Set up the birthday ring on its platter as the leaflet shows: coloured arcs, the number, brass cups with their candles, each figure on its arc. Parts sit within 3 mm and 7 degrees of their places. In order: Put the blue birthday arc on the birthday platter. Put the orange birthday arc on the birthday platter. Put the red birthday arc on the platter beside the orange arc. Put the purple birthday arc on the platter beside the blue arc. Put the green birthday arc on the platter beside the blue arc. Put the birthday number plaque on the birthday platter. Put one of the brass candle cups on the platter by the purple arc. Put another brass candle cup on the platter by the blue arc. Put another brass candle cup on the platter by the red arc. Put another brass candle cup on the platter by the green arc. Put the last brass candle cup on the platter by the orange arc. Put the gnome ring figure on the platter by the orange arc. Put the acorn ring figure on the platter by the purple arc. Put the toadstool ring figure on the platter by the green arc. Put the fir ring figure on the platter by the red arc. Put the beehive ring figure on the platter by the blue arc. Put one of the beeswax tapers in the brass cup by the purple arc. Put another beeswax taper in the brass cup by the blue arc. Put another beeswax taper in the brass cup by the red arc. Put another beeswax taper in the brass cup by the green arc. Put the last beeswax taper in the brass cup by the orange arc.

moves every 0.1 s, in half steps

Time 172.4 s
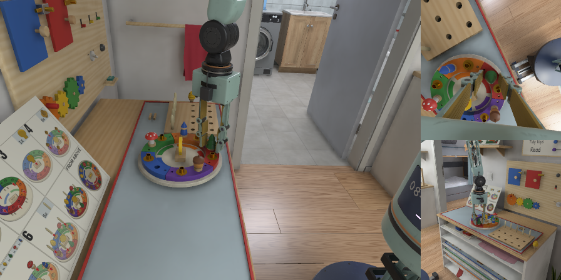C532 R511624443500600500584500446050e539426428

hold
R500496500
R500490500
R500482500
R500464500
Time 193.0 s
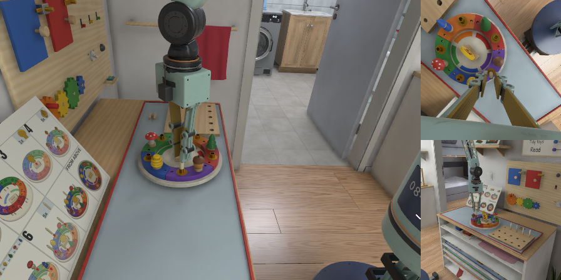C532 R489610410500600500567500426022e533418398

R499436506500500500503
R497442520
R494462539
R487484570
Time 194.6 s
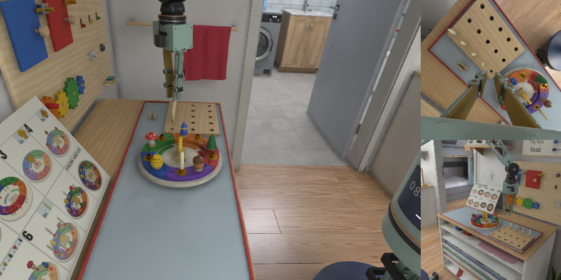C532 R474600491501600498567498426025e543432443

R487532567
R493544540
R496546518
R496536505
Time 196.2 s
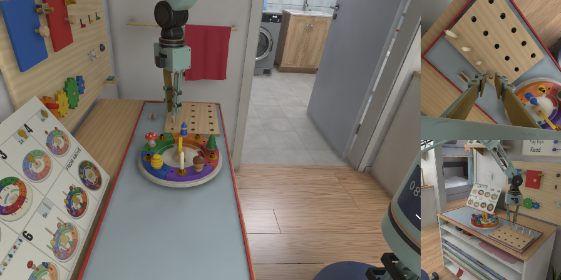C532 R473621498500600500567499426025e538449451

R500526500
R500516500501500502482
R500504500
hold
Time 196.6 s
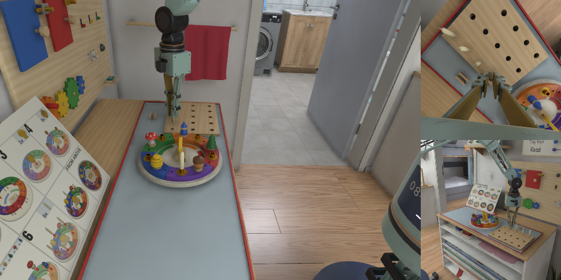C532 R473624498500600500567500426011e537451452

hold
R500500500500500500494
R500500500500500500495
R500498500500500500495
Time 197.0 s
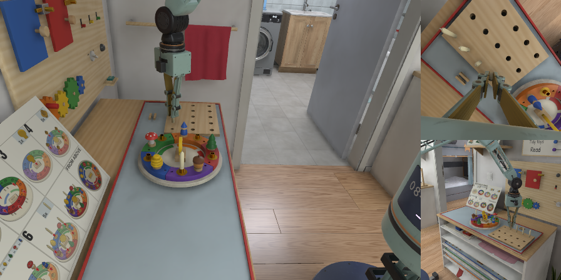C532 R473624498500600500567500426010e537451452

R500490500
R499476498
R498452491
R497432480
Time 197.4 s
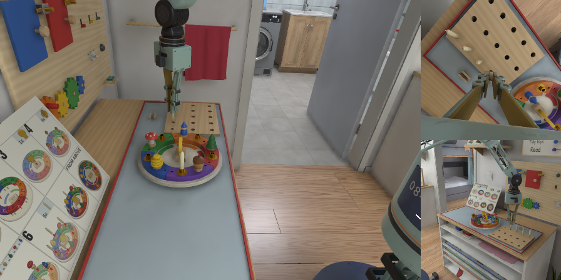C532 R473617497499600500567501426010e538447451

R494420455
R489422431
R485440406
R484460390
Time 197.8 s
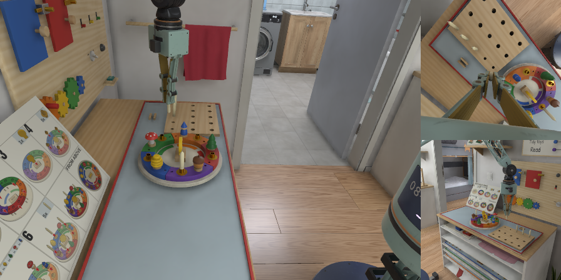C532 R470602481499600501567502426010e540433439

R482482381
R481494377
R481500377
R482502374
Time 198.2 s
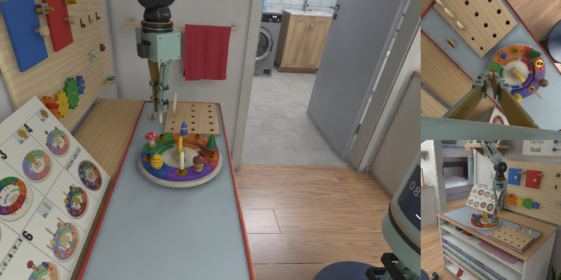C532 R466600455499600502567501426010e536426424

R481502377
R482502381
R484500395
R486504413
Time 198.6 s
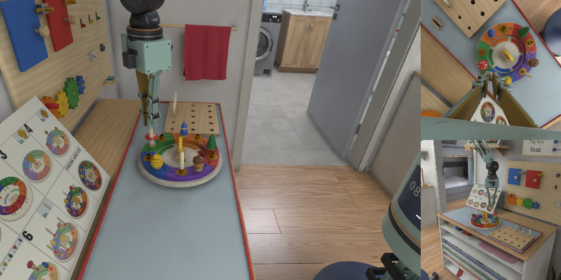C532 R463600432500600502567502426010e533423409

R493516440
R495526464
R498534484
R499534496
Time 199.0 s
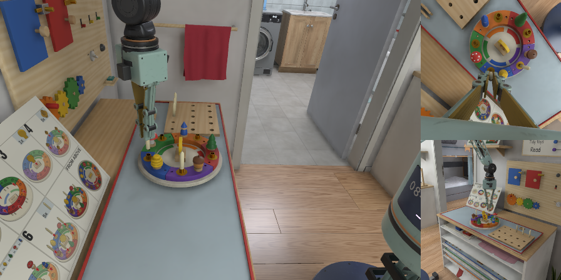C532 R462606425500600500567500426010e529426404

R498524501
R500514500
R500506500
hold
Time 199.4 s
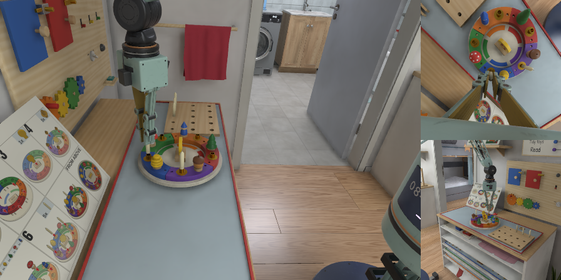C532 R462609425500600500567500426010e528428405

R500502500
hold
R500500500
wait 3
R500502500
R500504500
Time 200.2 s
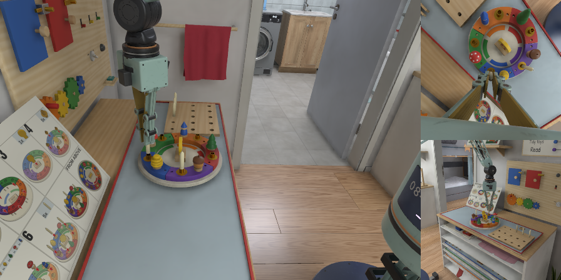C532 R462609425500600500567500426010e527429405

R500508500
R500510500
R500512500
R500510500
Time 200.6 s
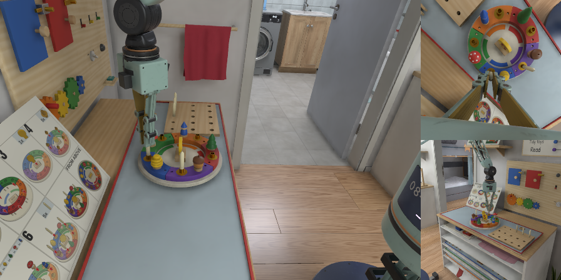C532 R462611425500600500567500426010e527430405

R500510500
R500510500
R500512500
R500512500
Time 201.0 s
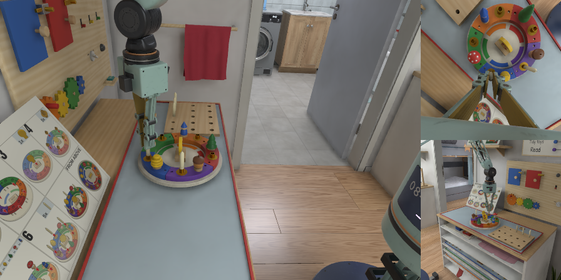C532 R462613425500600500567500426010e526431405

R500508500
hold
hold
R500502500500500500512
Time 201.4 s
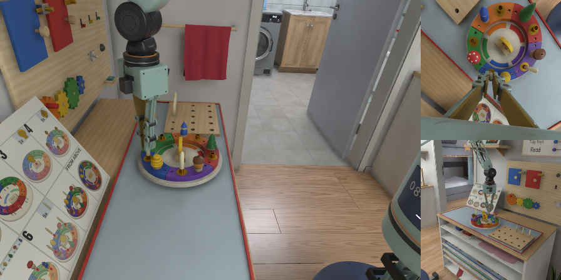C532 R462614425500600500567500426010e525432406

hold
hold
hold
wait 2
R500498500
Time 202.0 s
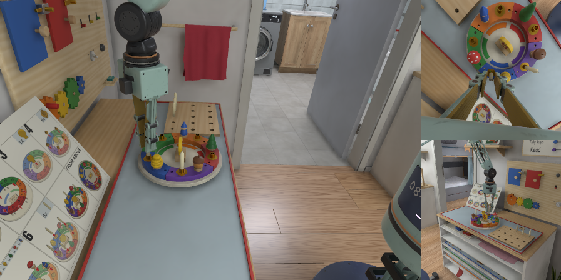C532 R462615425500600500567500426022e525432406

R500496500
R500488500
R501480502
R501464502
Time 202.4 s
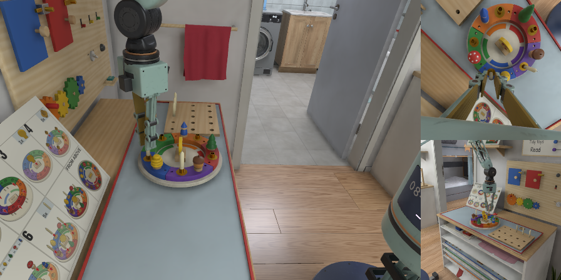C532 R462612425500600500567500426022e526431405

R500446500
R499444506500500500503
R503462518
R504486542
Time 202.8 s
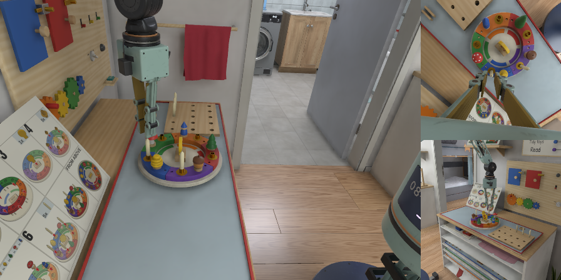C532 R462602427499600500567501426024e531424405

R508496568
R512498593
R514502614
R513500625
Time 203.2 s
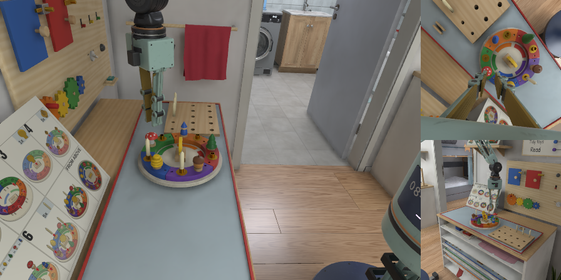C532 R464601445500600500567500426025e534426417

R515502628
R517500627
R518500629
R516500630
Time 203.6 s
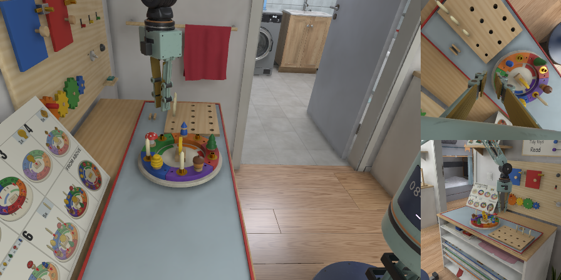C532 R468601472500600498567499426025e538431433

R515502628
R515504625
R513502622
R511510606
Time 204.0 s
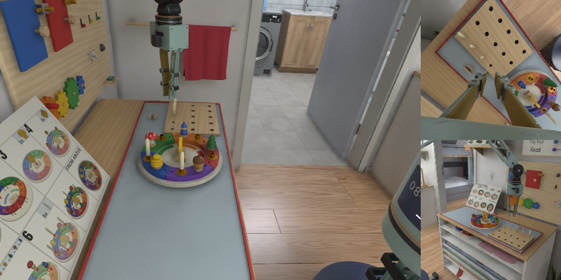C532 R471602499500600498567499426025e542439448

R509520583
R508532554
R501540529
R501536512
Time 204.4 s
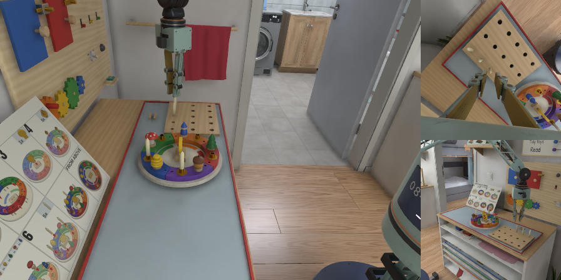C532 R472607512500600498567499426025e543447457

R500524503
R500510497
hold
R499504498
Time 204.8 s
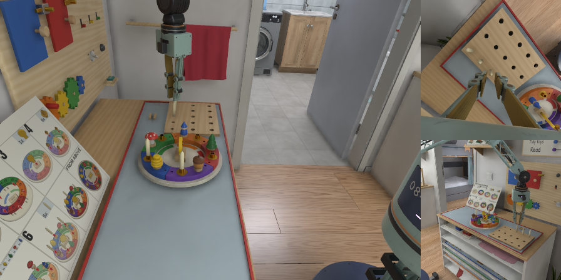C532 R472611512500600500567500426025e542449457

hold
hold
R500506500
R500516500
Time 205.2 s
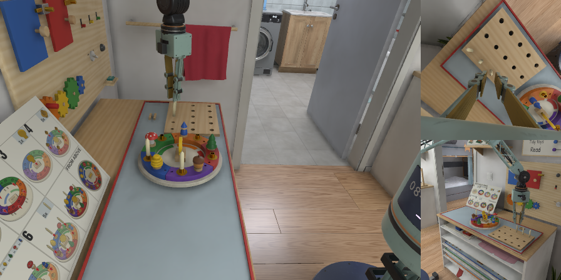C532 R472611512500600500567500426025e542449457

R500534500
R500544500
R500546500
R500540500
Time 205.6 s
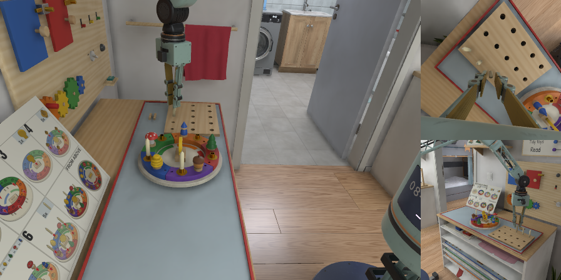C532 R472620512500600500567500426025e540455458

R500528500
R500516500500500500482
hold
hold
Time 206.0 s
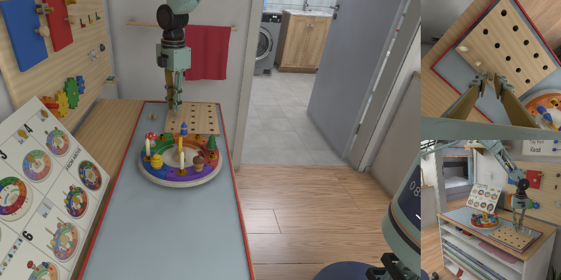C532 R472624512500600500567499426016e539458459

hold
hold
hold
R500500500500500500495
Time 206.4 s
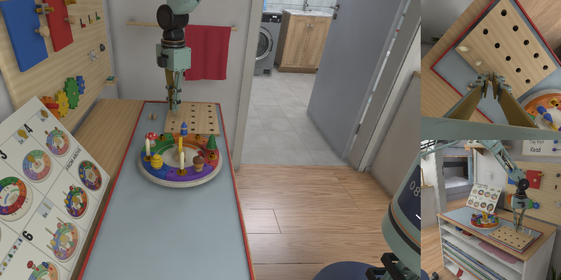C532 R472624512500600500567500426010e539458459

hold
R500498500
R500490500
R502476499
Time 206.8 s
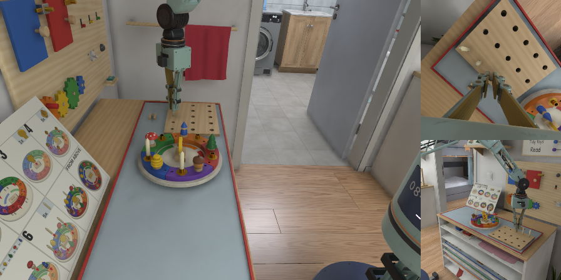C532 R472622512500600500567500426010e539457459

R504450492
R510428480
R521416457
R531420435
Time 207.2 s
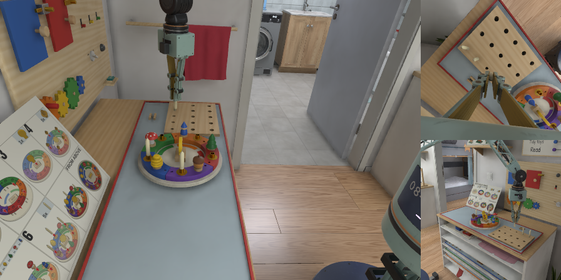C532 R475608506499600501567502426010e543444454

R542436412
R550456396
R552480389
R554494385
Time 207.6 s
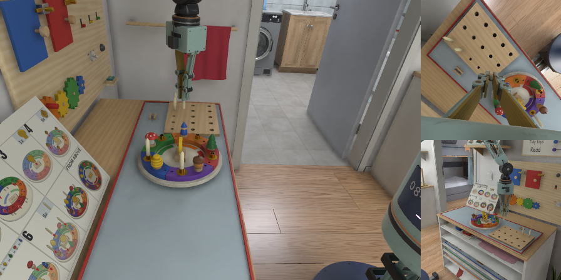C532 R486600484498600502567502426010e548425442

R554500385
R557502386
R556500384
R554502385
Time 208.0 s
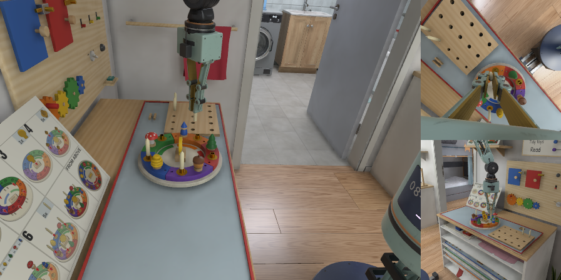C532 R498600460499600502567502426010e550414430

R554502385
R554502391
R549502402
R540506416
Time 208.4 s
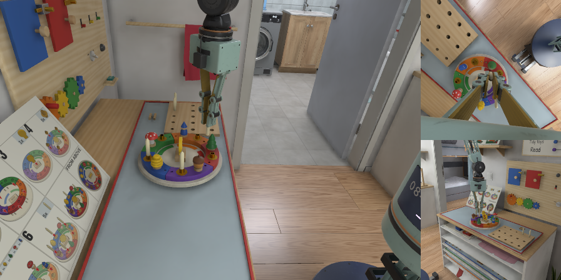C532 R508600438499600502567502426010e551407418

R529516441
R518528464
R508538484
R502540493
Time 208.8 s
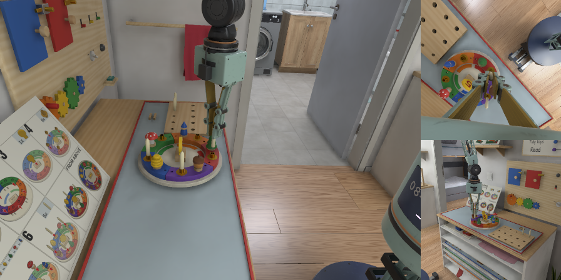C532 R512606431500600500567500426010e548409415

R500528500
R500514500
R500506500
R500504500
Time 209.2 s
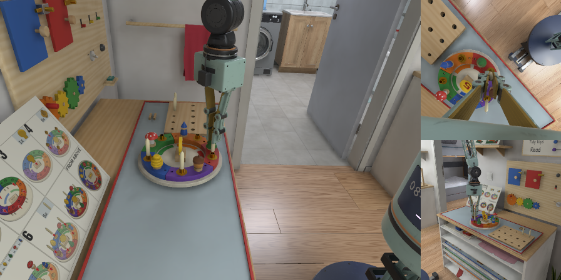C532 R512609431500600500567500426010e545412416

R500502500
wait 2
R500502500
R500504500
R500508500
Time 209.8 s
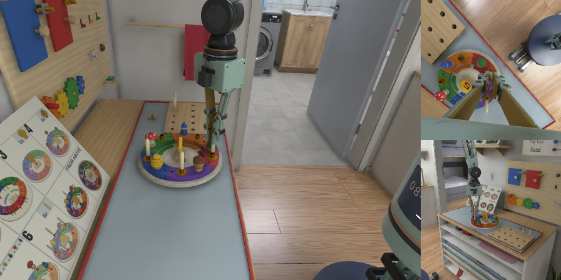C532 R512610431500600500567500426010e545413416

R500510500
R500512500
R500510500
R500510500
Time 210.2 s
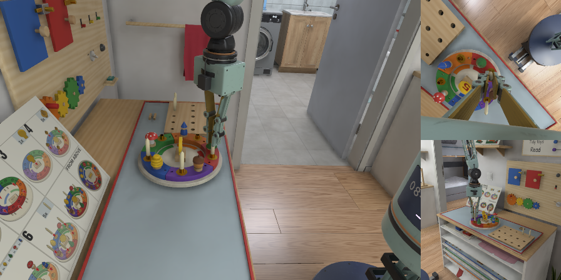C532 R512612431500600500567500426010e543414417

R502510499
R500512500501500502500
R500512500
R500508500
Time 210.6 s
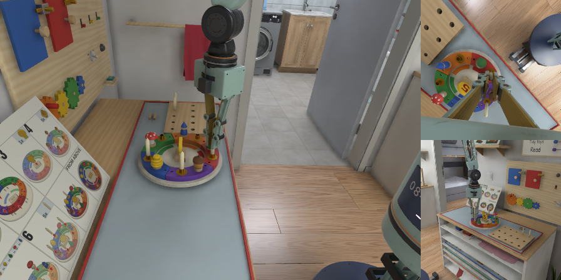C532 R512614431500600500567500426010e542416417

hold
hold
R500502500500500500512
hold
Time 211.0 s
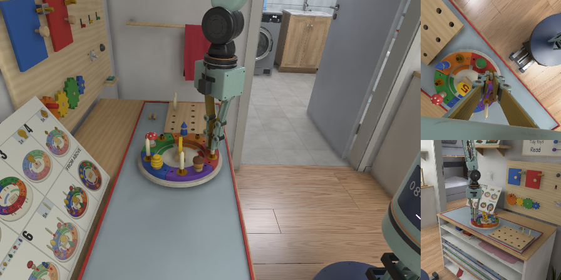C532 R512615431500600500567500426010e542417417

R500500500
hold
hold
hold
R500498500
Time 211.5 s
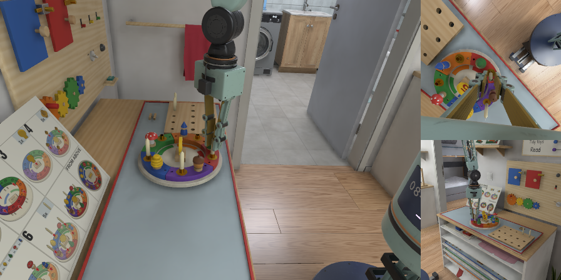C532 R512615431500600500567500426022e542417417

R500496500
R500490500
R500480500
R500464500
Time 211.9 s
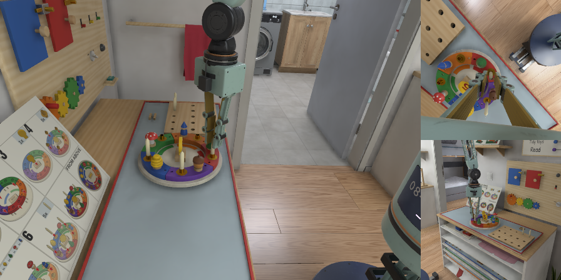C532 R512611431499600500567501426022e543415417

R500446500
R498444507499500498503
R493462518
R481484541
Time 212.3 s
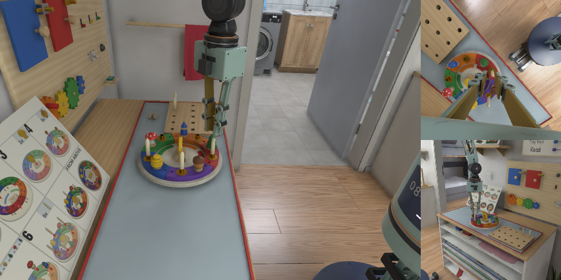C532 R511602434500600500567500426025e550407415

R472498566
R462500590
R455502608
R452500617
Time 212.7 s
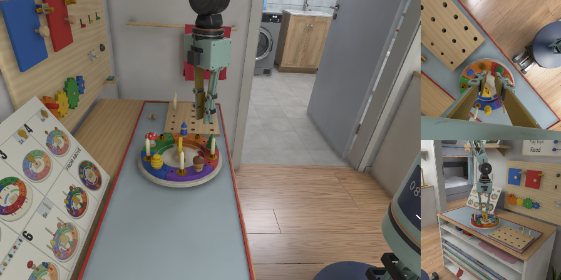C532 R502601453501600499567498426025e550412425

R450502621
R449502620
R449502620
R449502622
